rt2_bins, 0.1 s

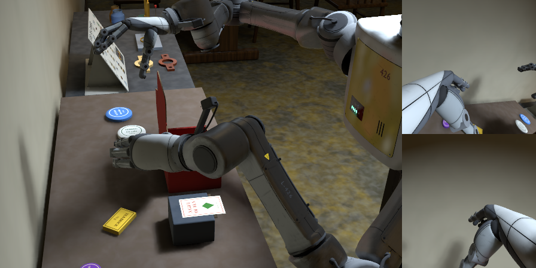R 680 -226 461, 56 32 -76, 82 -12 55, 104, tips 9 -10 133, 25 112 135, 6 113 135, -11 113 131. L 670 51 387, -9 -82 -56, -99 14 -4, 104, tips 9 10 133, 25 -112 135, 7 -113 135, -11 -113 131. Base. Camera 810 930 948, -23 -83 -51, -96 27 1

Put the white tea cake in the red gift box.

0 127 132 111 138 149 116 0 128 128 128 128 128 128 128 128 128 128 128 128 128 128 128 128 128 128 0 128 128 128 128 128 128 128 128 128 128 128 128 128 128 128
